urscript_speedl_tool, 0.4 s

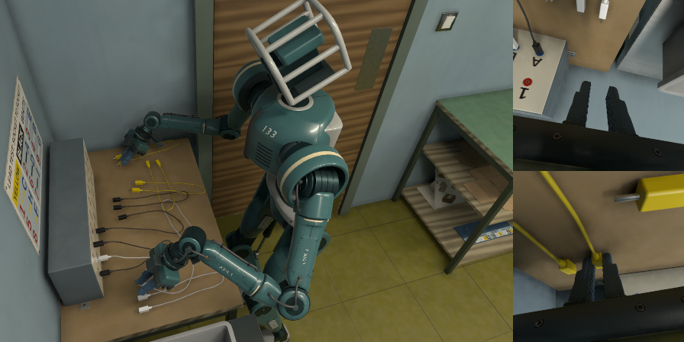R -437 1161 1190, -56 75 -35, 54 1 -84, 12. L -224 1013 563, -64 74 -21, 32 1 -95, 22. Base. Camera 1176, 6 70 71, 100 -8 0

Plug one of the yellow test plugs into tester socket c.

speedl(in_tool([-0.081, 0.023, -0.087, 0.01, 0.00, 0.01]), a=5) # right
rq_move(255) # right
speedl(in_tool([0.000, 0.000, 0.000, 0.00, 0.00, 0.00]), a=5) # left
rq_move(204) # left
set_base([0.000, 0.000, 0.000])
